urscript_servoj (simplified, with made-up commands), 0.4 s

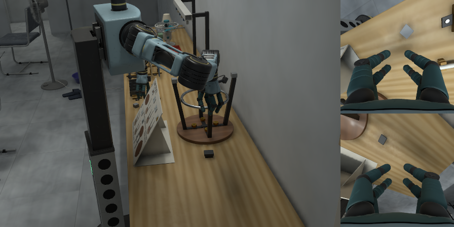R joints 64 68 -85 129 -109 84 -46, 344 -234 296, -3 -4 -100, 31 -95 3, 25, tips 18 -21 131, 19 21 131, -19 21 131, -19 -21 131. L joints 20 84 -83 90 -88 32 59, 217 478 84, -9 -11 -99, 52 84 -14, 28, tips 19 22 131, 19 -22 131, -19 -22 131, -19 22 131. Torso joints 918. Base. Camera -217 -1565 1025, 25 85 -46, 95 -31 -5
right: servoj([1.1152, 1.1862, -1.4831, 2.2599, -1.9087, 1.4689, -0.7956])
right: rq_move(197)
right: set_thumb([0.018, -0.021, 0.131])
right: set_index([0.019, 0.021, 0.131])
right: set_middle([-0.019, 0.021, 0.131])
right: set_ring([-0.019, -0.021, 0.131])
left: servoj([0.3569, 1.4624, -1.4455, 1.5674, -1.5380, 0.5663, 1.0270])
left: rq_move(192)
left: set_thumb([0.019, 0.022, 0.131])
left: set_index([0.019, -0.022, 0.131])
left: set_middle([-0.019, -0.022, 0.131])
left: set_ring([-0.019, 0.022, 0.131])
set_torso([0.918])
set_base([0.000, 0.000, 0.0000])

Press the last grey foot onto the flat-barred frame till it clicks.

right: servoj([1.1153, 1.1847, -1.4833, 2.2571, -1.9085, 1.4691, -0.7968])
right: set_middle([-0.019, 0.021, 0.130])
left: servoj([0.2427, 1.4481, -1.5257, 1.5035, -1.7559, 0.2872, 1.3470])
left: set_middle([-0.019, -0.021, 0.131])
left: set_ring([-0.019, 0.021, 0.131])
set_base([0.000, 0.000, -0.0002])
